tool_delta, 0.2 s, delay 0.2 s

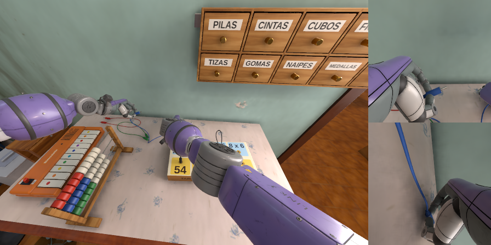R -1 530 504, 60 74 29, -41 -2 91, 1, tips 18 34 106, 19 56 109, 6 44 69, -10 40 61. L -238 399 467, 57 82 8, 14 0 -99, 0, tips 18 -35 106, 19 -55 108, 6 -45 63, -10 -44 55. Base. Camera 534, 0 69 72, 100 0 0

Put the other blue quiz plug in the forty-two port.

R477501475500500500499t501511494i502488492m500500495r500501495 L500500500500500500501t503490496i502511493m500500500r500500500 B500500500
